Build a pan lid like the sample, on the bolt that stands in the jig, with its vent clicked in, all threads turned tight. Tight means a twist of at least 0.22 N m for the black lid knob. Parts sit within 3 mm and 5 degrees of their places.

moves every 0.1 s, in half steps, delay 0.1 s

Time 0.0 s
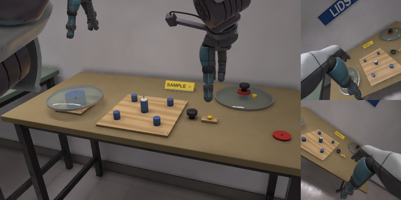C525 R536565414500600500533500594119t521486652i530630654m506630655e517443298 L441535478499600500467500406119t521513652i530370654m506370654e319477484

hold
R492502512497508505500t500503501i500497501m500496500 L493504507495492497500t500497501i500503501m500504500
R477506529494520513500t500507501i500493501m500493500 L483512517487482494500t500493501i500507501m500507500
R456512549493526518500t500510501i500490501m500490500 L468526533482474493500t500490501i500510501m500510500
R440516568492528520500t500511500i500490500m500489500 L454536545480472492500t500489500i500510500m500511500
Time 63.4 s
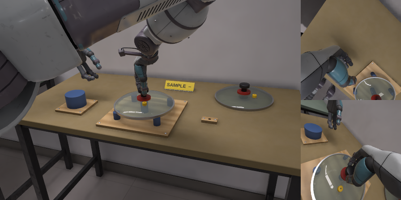C525 R486600498500600499494501600034t522530653i534585654m508585654e543492386 L432592537567557453547418467043t521473653i530411655m506410654e310525491

R502500500502552498500e515562501
R502498500500572498500
R500500502500588500500e483520550
R498500500500598498500t499517496m500492498
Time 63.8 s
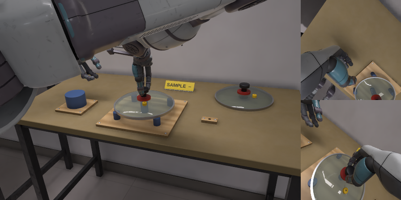C525 R486600498499600500535501594034t523530653i534585654m508585654e543501390 L432591537567557453547418467043t521473653i530411655m506410654e311525491

R500500500500608498500
R500500500498612498500e442506601
R500500500498610498500
R500500498497598496500
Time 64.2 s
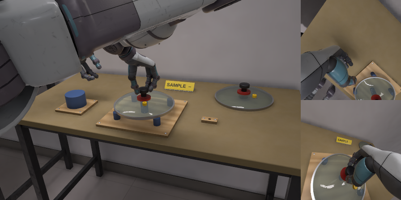C525 R486600498499600501591501541034t521530653i534585654m508585655e532503409 L432592537567557453547418467043t521473653i530411655m506410654e311525491

R498500498495584497500e459540563
R500500498496566499500e482572536
R502502498498538500500
R502502498498512500500
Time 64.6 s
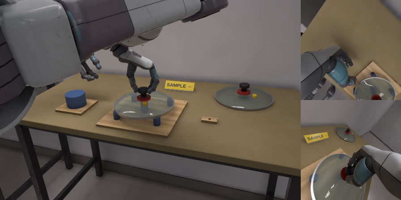C525 R486600498500600501599500485034t521530653i534585654m509585655e527513417 L432592537567557453547418467043t521473653i530411655m506410654e310525491

hold
hold
R500500500500500500500
hold
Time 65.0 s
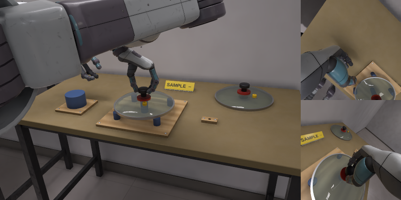C525 R486600498500600500599500483034t521530653i534585654m509585655e526513418 L432592537567557453547418467043t521473653i530411655m506410654e310525491

hold
hold
hold
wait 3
R500500498500496500500t502515497i499494499m500493498
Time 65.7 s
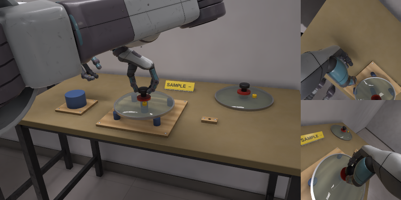C525 R486600498500600500599500483034t521530653i534585654m509585655e526513418 L432592537567557453547418467043t521473653i530411655m506410654e311525491

R500500498500492500500t501506499i500497500m500497499
R500500498498492500500t499500500i500500499m500501500
R500500498500490500500t499499500i500501500e501480496
R500502500500476500500m500501500e504462489
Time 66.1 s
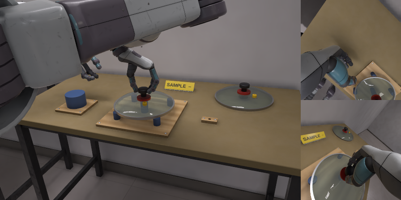C525 R486600498500600500599500489037t522528653i534586654m508586655e527511417 L432592537567557453547418467043t521473653i530411655m506410654e310525491

R500500500500456500500t499500500i500501500m500501500
R502498500500426500500t499498500i500502500m500503500
R502500498500402502500t499497500i500503500m500504500e554484422
R502498500502390502500
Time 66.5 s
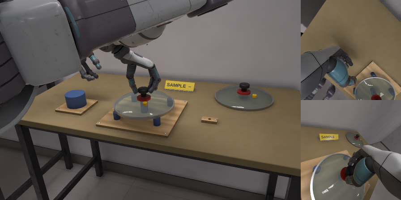C525 R485600498500600499592500539042t521526653i534588654m509589655e533504408 L432592537567557453547418467043t521473653i530411655m506410654e310525491

R504500497502388502500t500499500i500501500
R502496500502392502500
R500498500503396504500t500501500i499500500e546504408
R500498502503410504500
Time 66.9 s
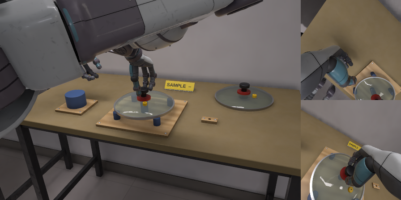C525 R485600498501600499535500594044t521525653i534589654m509590655e543503389 L432592537567557453547418467043t521473653i530411655m506410654e310525491

R502500500501426504500e516480454
R502502500501434504500m501499499
R502498502501438504500
R502496502500448502500
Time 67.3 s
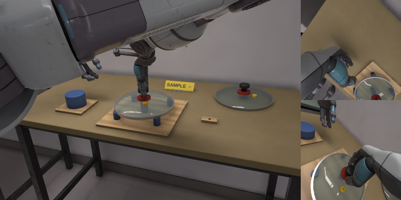C525 R485600497501600499484501599043t521526653i533589654m509590654e545498383 L432592537567557453547418467043t521473653i530411655m506410654e310525491

R502498502500454502500
R500500502500458502500
R500500502500458502500
R500500502500456502500
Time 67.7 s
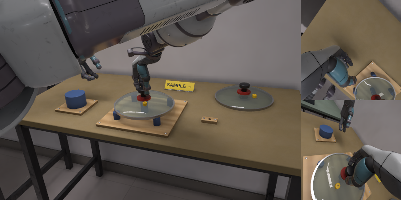C525 R486600498501600500453501588043t521526653i533589654m509589654e545498383 L432592537567557453547418467043t521473653i530411655m506410654e310525491

R502500502500452502500
R502500500500448500500
R500500500500446500500
R500500500500446502500
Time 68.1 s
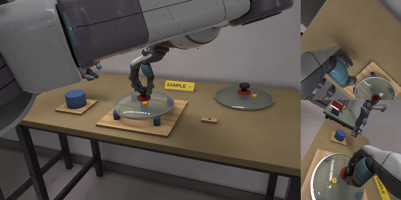C525 R486600498501600500424500565043t521526653i533589654m509589654e547509384 L432592537567557453547418467043t521473653i530411655m506410654e310525491

R500502500498434502500
R500502500498424500500e476520557
R498502502500446500500
hold
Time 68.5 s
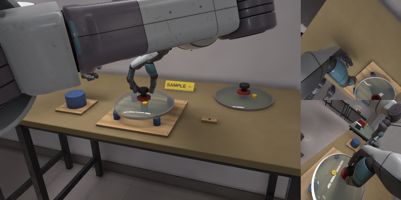C525 R486600498499600501403499523043t521526653i533589654m509589654e544515392 L432592537567557453547418467043t521473653i530411655m506410654e311525491

hold
hold
hold
hold
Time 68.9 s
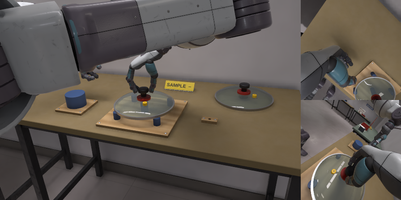C525 R486600498500600501403500523043t521526653i533589654m509589654e543515393 L432592537567557453547418467043t521473653i530411655m506410654e311525491

R500500500500502500500t500504500i500497500m500498500
R500500500500506500500t500506500i500496500m500496500
R500498500500508500500i500496500m500496500
R500498500500510500500t500500499i500499500m500496500
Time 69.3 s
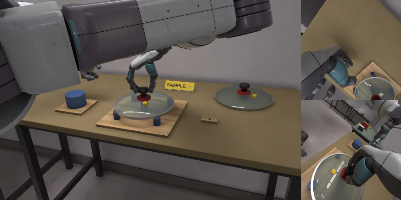C525 R486600498500600500404500527038t521529654i533587655m510587654e544515392 L432592537567557453547418467043t521473653i530411655m506410654e310525491

R500500500500516500500t501507498i500498499m499498499
R500500500500526500500t502514497i500495499m499496498
R502500500500544500500t502520496i499492499m499493498
R500498500500558500500t502518496i499492498
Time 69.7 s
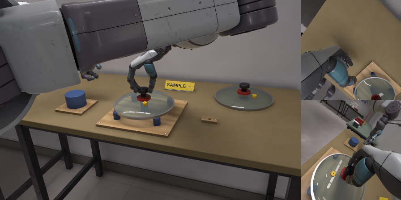C525 R486600498500600500411500546035t521531653i534586655m509586654e545512388 L432592537567557453547418467043t521473653i530411655m506410654e311525491

R500498500500564500500t502517496i499491498m500493498e501436475 Le500502500
R498500500500556500500m500492498
R498500500502540498500
R498498500502528498500
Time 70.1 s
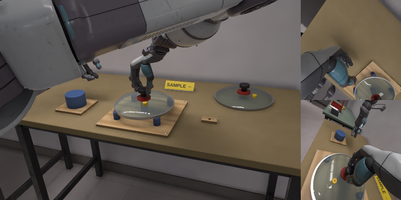C525 R486600498500600500436500577034t521531653i534586654m509586654e545499385 L432592537567557453547418467043t521473653i530411655m506410654e310525491

R498498502500524500500
R500500502500524500500
R498500502500526500500
R496500503500526500500
